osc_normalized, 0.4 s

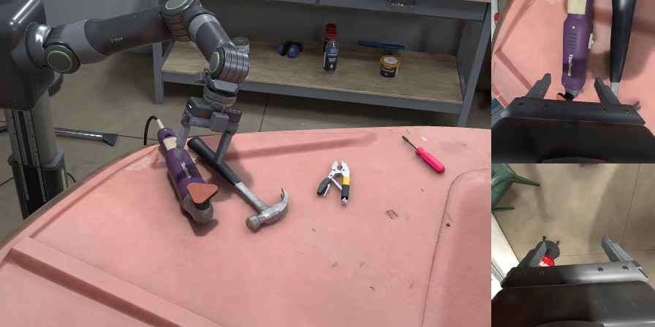R 641 -233 1126, 0 0 -100, 0 100 0, 110. L 418 655 1405, 28 -26 -92, -47 80 -37, 86. Camera 1607 913 2316, -79 -10 -61, -16 99 3

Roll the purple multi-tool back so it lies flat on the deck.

[-0.001, 0.001, 0.000, 0.000, 0.000, 0.000, -1.00, 0.007, -0.013, -0.076, -0.062, -0.018, 0.000, -0.56]
